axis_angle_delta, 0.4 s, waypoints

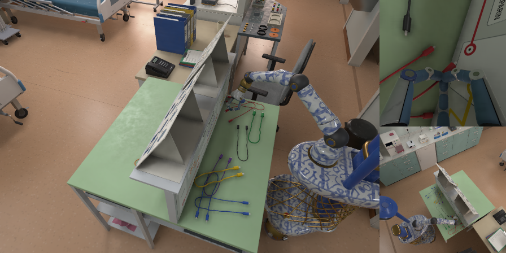R 646 -193 66, 33 45 -83, 94 -16 29, 0, tips 0 -8 133, 6 4 129, -7 7 133. Base. Camera 532 962 1185, 21 -62 -75, -95 -32 0

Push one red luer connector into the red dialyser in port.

position: -2.2 0.3 7.0; rotation: 0.32 -0.21 -0.92 6.2; gripper: 0.0; thumb: 0.0 1.0 -0.7; index: -0.7 -0.4 -0.5; middle: 1.3 -1.1 -1.2
base: 0.0 0.0 0.0
